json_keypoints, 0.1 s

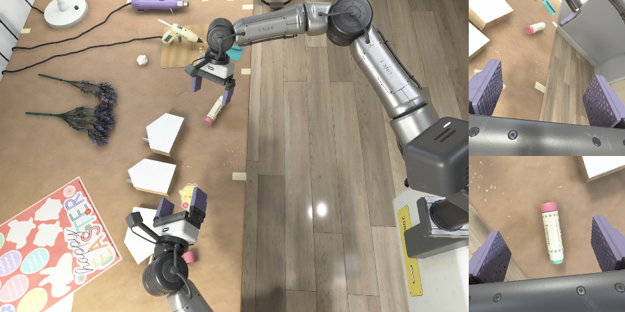R 606 -424 874, 23 47 -85, 90 -44 0, 94. L 633 -69 948, -3 -97 -26, -85 -11 52, 94. Camera 444 143 1676, 9 -41 -91, -100 -5 -8
{"right": {"points": [577.9, -480.4, 976.0, 554.5, -398.8, 873.8, 656.8, -449.1, 873.7]}, "left": {"points": [637.2, 46.8, 978.6, 584.7, -75.2, 977.4, 681.4, -63.0, 918.2]}}

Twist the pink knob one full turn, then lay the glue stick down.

{"done": true}
